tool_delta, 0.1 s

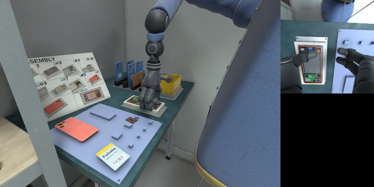R 57 315 591, -1 100 -1, -51 -1 -86, 54, tips 0 -38 163, 15 38 165, -15 38 165. Camera 366, 0 39 92, 100 -1 0

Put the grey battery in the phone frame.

R502552501500500503501t500500500i500500500m500500500
